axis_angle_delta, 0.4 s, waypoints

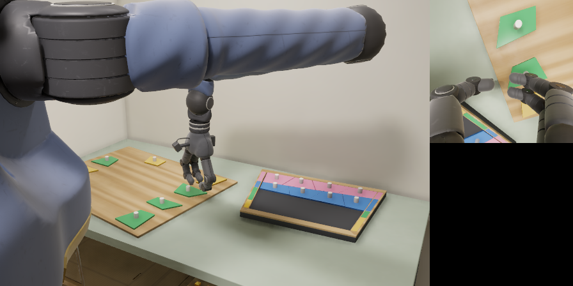R 638 -322 56, 3 3 -100, 83 56 4, 24, tips 0 -24 158, 15 23 160, -15 23 160. Base. Camera -516 -470 600, 94 8 -33, 8 -100 0

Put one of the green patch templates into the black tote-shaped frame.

position: -3.5 9.7 -0.8; rotation: 0.13 0.01 -0.99 7.6; gripper: 2.4; thumb: 0.0 0.0 0.0; index: 0.0 0.0 0.0; middle: 0.0 0.0 0.0
